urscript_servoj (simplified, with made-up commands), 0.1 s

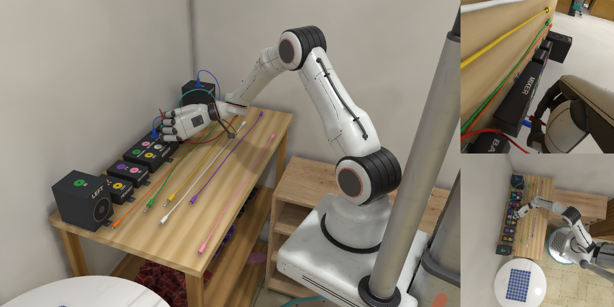R joints 21 44 95 -63 -73 -13, 814 -49 922, 93 9 -36, -10 99 0, 0, tips 25 53 154, 27 78 157, 9 64 88, -14 62 79, -31 60 71. Torso joints 503. Base. Camera -112 773 1620, 50 -67 -55, -80 -60 1
servoj([0.3656, 0.7629, 1.6573, -1.0961, -1.2662, -0.2342])
rq_move(255)
set_thumb([0.025, 0.053, 0.154])
set_index([0.027, 0.078, 0.157])
set_middle([0.009, 0.064, 0.088])
set_ring([-0.014, 0.062, 0.079])
set_little([-0.031, 0.060, 0.071])
set_torso([0.503])
set_base([0.000, 0.000, 0.0000])

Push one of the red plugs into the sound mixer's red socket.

servoj([0.3649, 0.7671, 1.6583, -1.0940, -1.2652, -0.2396])
set_thumb([0.027, 0.061, 0.150])
set_index([0.028, 0.071, 0.153])
set_middle([0.009, 0.064, 0.089])
set_ring([-0.015, 0.063, 0.077])
set_little([-0.031, 0.061, 0.071])
set_base([0.000, 0.000, -0.0002])
